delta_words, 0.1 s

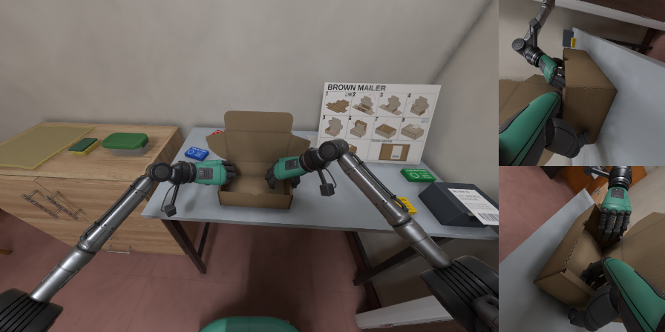R 114 449 372, 4 97 22, -99 1 14, 46, tips 15 16 124, 21 77 126, 4 78 125, -13 79 122, -28 80 109. L -86 435 397, 22 72 66, -98 15 16, 5, tips 14 -38 122, 20 -57 124, 4 -58 123, -13 -59 121, -28 -62 109. Base. Head 0 34. Camera 469, 0 69 73, 100 0 0

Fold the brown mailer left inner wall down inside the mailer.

R left 1 down 15 tipnear 1 tipright 1 open 8t500500500i502517500m500500500r500499500l500499500 L right 2 down 15 away 1 tipnear 1 tipleft 6 close 5t508492498i500502500m500502499r500501500l499501500 B500500500
